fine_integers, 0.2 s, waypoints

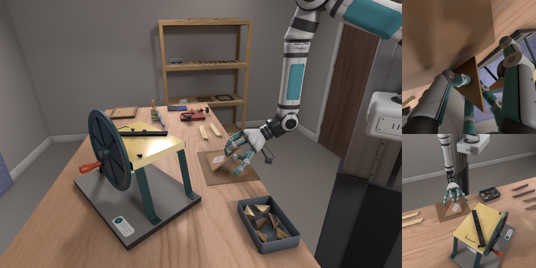R 146 -511 69, 53 -66 -53, 33 -41 85, 4, tips 0 -9 142, 89 -29 145, 7 8 144, -6 9 143, -89 -29 145. Camera 832 -150 498, -74 -53 -41, -58 82 -1
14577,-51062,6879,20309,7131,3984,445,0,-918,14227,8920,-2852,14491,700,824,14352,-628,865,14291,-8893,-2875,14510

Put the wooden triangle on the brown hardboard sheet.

14611,-51086,6593,20325,7121,3976,0,0,-209,13804,8918,-2841,14491,453,264,14034,-166,181,13805,-8846,-2884,14501
